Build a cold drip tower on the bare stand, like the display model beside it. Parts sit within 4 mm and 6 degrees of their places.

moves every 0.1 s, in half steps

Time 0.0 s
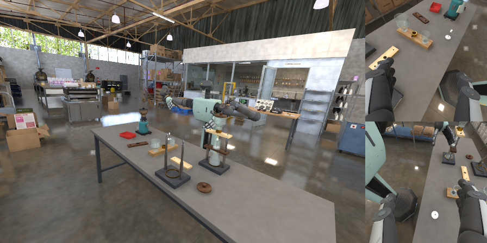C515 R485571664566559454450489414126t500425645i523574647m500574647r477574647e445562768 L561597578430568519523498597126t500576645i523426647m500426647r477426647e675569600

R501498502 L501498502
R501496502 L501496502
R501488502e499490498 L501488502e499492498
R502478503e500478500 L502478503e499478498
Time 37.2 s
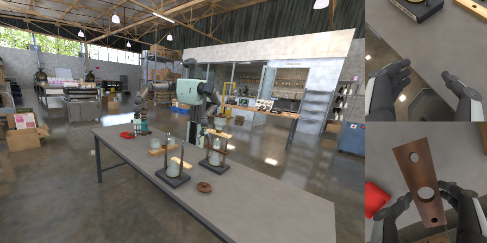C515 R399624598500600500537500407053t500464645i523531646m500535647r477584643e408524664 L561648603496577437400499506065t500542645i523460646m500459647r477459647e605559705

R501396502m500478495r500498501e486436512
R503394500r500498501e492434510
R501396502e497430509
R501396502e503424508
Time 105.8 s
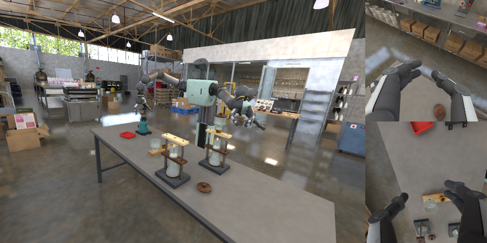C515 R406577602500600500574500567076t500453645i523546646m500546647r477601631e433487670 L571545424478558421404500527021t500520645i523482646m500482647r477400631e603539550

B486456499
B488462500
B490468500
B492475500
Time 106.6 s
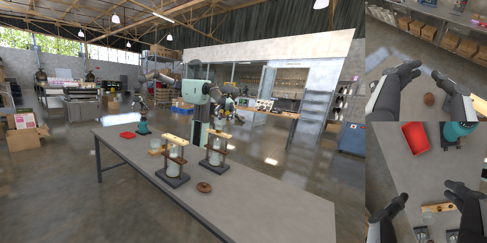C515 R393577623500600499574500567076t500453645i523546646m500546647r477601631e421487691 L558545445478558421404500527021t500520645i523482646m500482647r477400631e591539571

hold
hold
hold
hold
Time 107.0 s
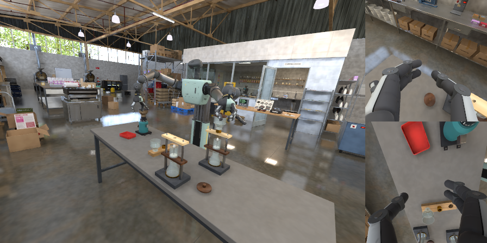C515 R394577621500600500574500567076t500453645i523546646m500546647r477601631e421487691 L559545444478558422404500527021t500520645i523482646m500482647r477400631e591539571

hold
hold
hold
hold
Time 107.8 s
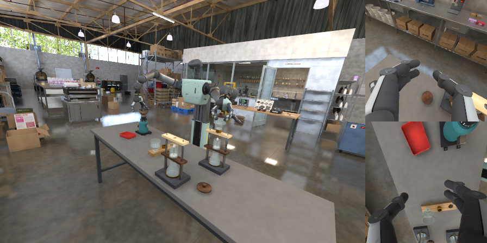C515 R394577622500600500574500567076t500453645i523546646m500546647r477601631e421487691 L555546448476558422404500529027t500523645i523478646m500478647r477400631e590544572

L427518570500514500500t500512500i500488500m500488500
L425520574500516500500t500512500i500489500m500488500e484548519
L422520577500516500500m500492500e481544518
L420520578500516500500e477542519
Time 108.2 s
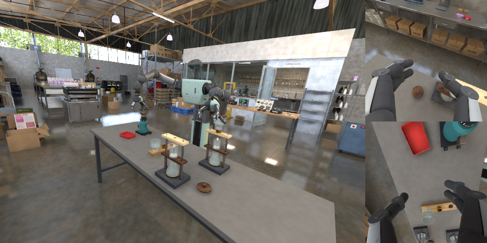C515 R394577622500600500574500567076t500453645i523546646m500546647r477601631e421487691 L537551464467558425408500540055t500537645i523464647m500464647r477400631e587556577

L422522577500516500500e472538519
L423522575502514499500e470536521
L426524576502516499500e472536522
L428528579500518500500e476538524
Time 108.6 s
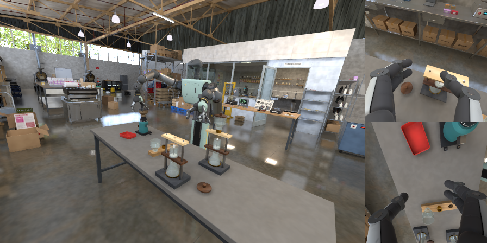C515 R394577622500600500574500567076t500453645i523546646m500546647r477601631e421486691 L520557481459558429414501550059t500539645i523463647m500462647r477400631e582565582

L434534580501518502500e481540528
L438538582501518502500e483540531
L443542583500520500500e488538532
L446546584502520499500e495540535
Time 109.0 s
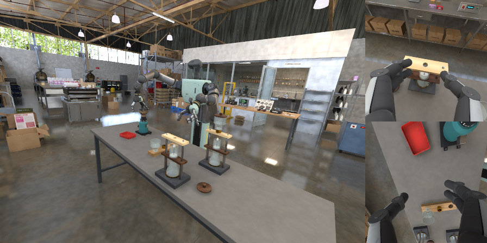C515 R394577622500600500574500567076t500453645i523546646m500546647r477601631e421487691 L506566498450558436421500561059t500539645i523463647m500462647r477400631e579574589

L453550584502522499500
L458554583500522500500
L465560583500522500500
L470564582500522500500
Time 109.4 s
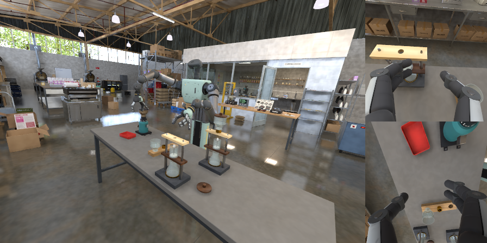C515 R394577622500600500574500567076t500453645i523546646m500546647r477601631e421487691 L496578516441558445432500573059t500539645i523463647m500462647r477400631e580584599

L476566580500524500500
L480568583500524500500
L484568579500522500500
L487572580500522500500
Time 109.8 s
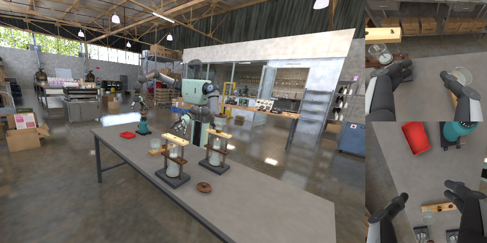C515 R394577622500600500574500567076t500453645i523546646m500546647r477601631e421487691 L491593533432559456445500584059t500539645i523463647m500462647r477400631e586592611

L487574580500524500500
L489572578500524500500
L487574580500524500500
L488572577500522500500
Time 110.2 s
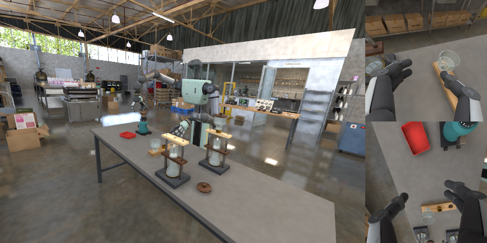C515 R394577622500600500574500567076t500453645i523546646m500546647r477601631e421487691 L487610551425559468461500592059t500539645i523463647m500462647r477400631e591597623

L488572577500522500500
L487572580500524500500
L487574580500524500500
L487572575500522500500
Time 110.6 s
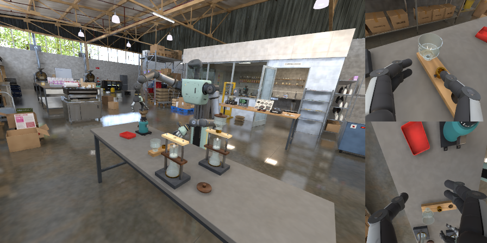C515 R394577622500600500574500567076t500453645i523546646m500546647r477601631e421487691 L484626568421559482478500598059t500539645i523463647m500462647r477400631e595600633

L483570566500518500500
L478566552502514499500
L477552530502510499500
L478534510
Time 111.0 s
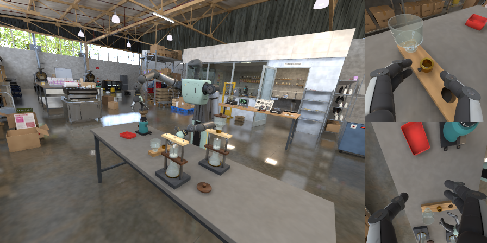C515 R394577622500600500574500567076t500453645i523546646m500546647r477601631e421487691 L480639579420559491488500599059t500539645i523463647m500462647r477400631e594601637

L488516504
hold
hold
hold
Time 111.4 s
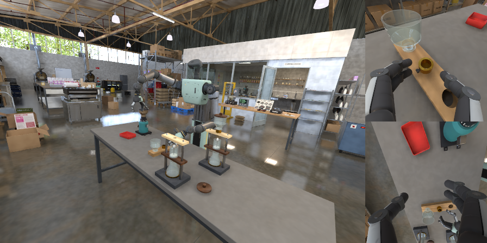C515 R394577622500600500574500567076t500453645i523546646m500546647r477601631e421487691 L477642580420559492489499599059t500539645i523463647m500462647r477400631e592601637

hold
L502498499
L502500496
hold
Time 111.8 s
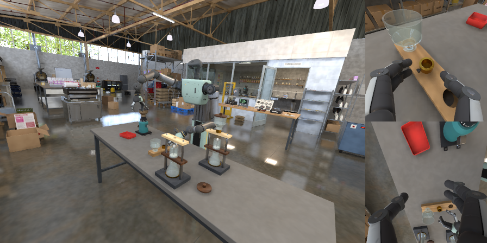C515 R394577622500600500574500567076t500453645i523546646m500546647r477601631e421487691 L478642579420559492489500599059t500539645i523463647m500462647r477400631e592601636

hold
hold
L490506502t500498500i500501500m500501500r500498498
L476516500t500495500i500504500m500504500r500499499
L470522499t500498500i500501500m500501500r500498498
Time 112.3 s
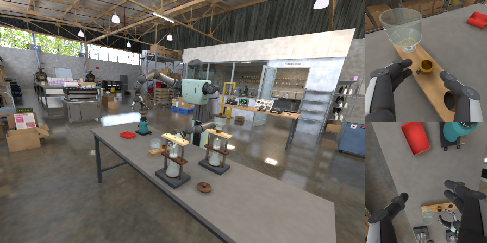C515 R394577622500600500574500567076t500453645i523546646m500546647r477601631e421487691 L476643579420559492489499599058t500539645i523463647m500463647r477400631e590601636

L469524497t500494499i500505499m500505499r500499499
L471520501t500498500i500502500m500502500r500497497
L477516499t500495500i500505500m500506500
L488508501t500493500i500507500m500508500
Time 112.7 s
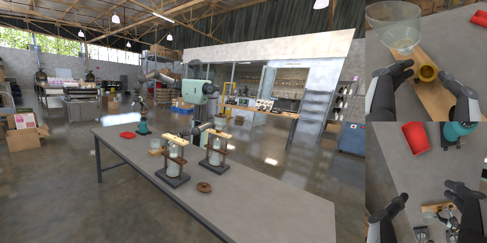C515 R394577622500600500574500567076t500453645i523546646m500546647r477601631e421487691 L469649578420559492490499599049t500534645i523467646m500467646r477401632e585601635

Lt500490500i500510500m500510500
L501498502498500501500t500494499i500504499m500504499r500497497
Lt500486496i500510497m500510497r500500499
Lt500478492i500515495m500517494r500503502
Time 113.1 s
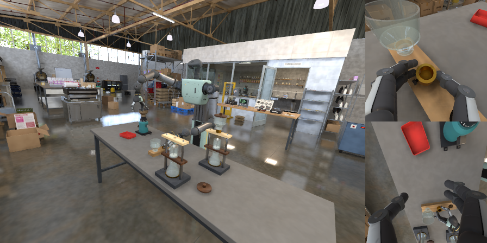C515 R394577622500600500574500567076t500453645i523546646m500546647r477601631e421487691 L468649578420559492490500599038t500528644i523475645m500472646r477402633e584601635

Lt500477492i500515496m500520494r500505504
Lt500477492i500513497m500524493r500504503
Lm500526492r500503502
Lt500480493m500527492
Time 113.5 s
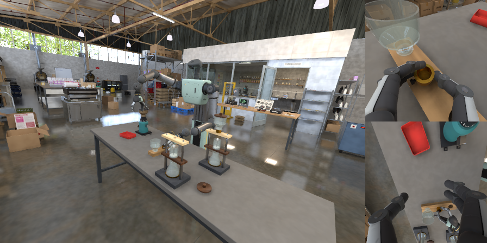C515 R394577622500600500574500567076t500453645i523546646m500546647r477601631e421487691 L468649579420559492490500599035t500523643i523491641m500470647r477410639e584601635

L502498499t500484495i500500501m500523494r500501500
L502496499t500487496i500496502m500520495
L503482500t500489497i500494502m500519495
L501464502t500491498i500494502m500518496
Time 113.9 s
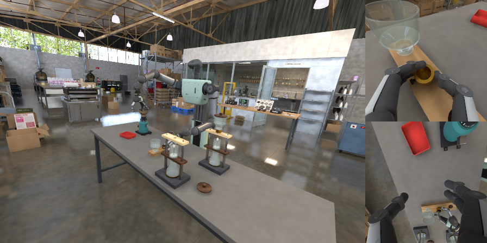C515 R394577622500600500574500567076t500453645i523546646m500546647r477601631e421487691 L468648578420559492490500599035t500523644i523490642m500469647r477415643e584601635

L501444502t500492498m500517496
L503434500i500497501m500520495
L514430488500494500500
L527430472500486500500m500519495
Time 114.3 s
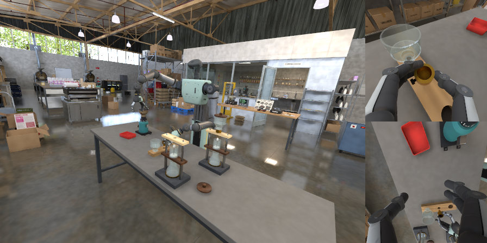C515 R394577622500600500574500567076t500453645i523546646m500546647r477601631e421487691 L469635577420559490488500599036t500524645i523486644m500470647r477416643e586601634

L541428457500478500500t500492498m500517496
L549426444500470500500i500499501
L551424440500468500500e513496491
L547424438501468502500i500499500e506496484
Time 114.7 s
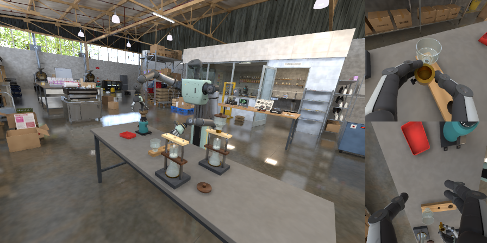C515 R394577622500600500574500567076t500453645i523546646m500546647r477601631e421487691 L478622567423559476470500595036t500524645i523485644m500471647r477416643e589601633

L541426433501466502500i500499500m500515496e493496480
L533428426500464500500t500492498m500514497
L526430421497464500500t500493498i500499500m500515496
L519430419498464501500m500516496
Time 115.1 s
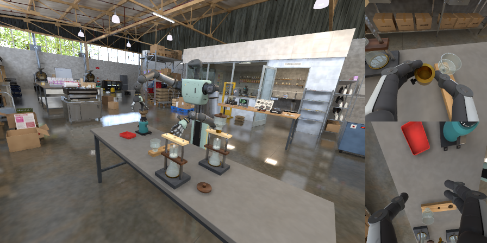C515 R394577622500600500574500567076t500453645i523546646m500546647r477601631e421487691 L487605548433559455444500583036t500525645i523484644m500471647r477416643e586600628

L512432416500462500500
L507434412500462500500
L503436413500462500500t500491497m500516495
L503436410498462501500t500490497i500502500m500518495e491456414
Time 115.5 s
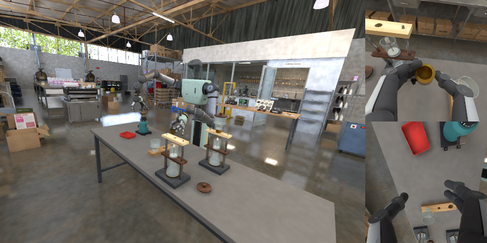C515 R394577622500600500574500567076t500453645i523546646m500546647r477601631e421487691 L489593531446559440425500566036t500525645i523483644m500471647r477416643e578595617

L504438412498462501500t500489497e499446403
L506436411500462500500e490436402
L504436412500462500500e479428407
L503438413497462500500t500490497m500515496
